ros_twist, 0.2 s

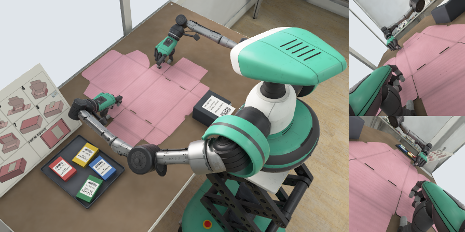R 597 -154 6, 0 28 -96, 0 96 28, 31, tips 16 15 107, 16 78 107, 6 44 74, -10 40 66, -21 39 59. L 599 185 6, 1 -27 -96, 0 96 -27, 31, tips 16 -15 107, 16 -78 108, 6 -44 75, -10 -40 66, -21 -39 60. Base. Camera -107 746 1164, 34 -49 -80, -80 -60 3

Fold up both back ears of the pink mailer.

right_twist: {linear: {x: -0.002, y: 0.002, z: 0.002}, angular: {x: 0.00, y: 0.00, z: 0.00}}
right_gripper: {position: 0.030}
right_thumb: {thumb_x: 0.000, thumb_y: 0.000, thumb_z: 0.000}
right_index: {index_x: 0.000, index_y: 0.000, index_z: 0.000}
right_middle: {middle_x: 0.000, middle_y: 0.000, middle_z: 0.000}
right_ring: {ring_x: 0.000, ring_y: 0.000, ring_z: 0.000}
right_little: {little_x: 0.000, little_y: 0.000, little_z: 0.000}
left_twist: {linear: {x: 0.000, y: 0.000, z: 0.000}, angular: {x: 0.00, y: 0.00, z: 0.00}}
left_gripper: {position: 0.029}
left_thumb: {thumb_x: 0.000, thumb_y: 0.000, thumb_z: 0.000}
left_index: {index_x: 0.000, index_y: 0.000, index_z: 0.000}
left_middle: {middle_x: 0.000, middle_y: 0.000, middle_z: 0.000}
left_ring: {ring_x: 0.000, ring_y: 0.000, ring_z: 0.000}
left_little: {little_x: 0.000, little_y: 0.000, little_z: 0.000}
cmd_vel: {linear: {x: 0.000, y: 0.000}, angular: {z: 0.00}}
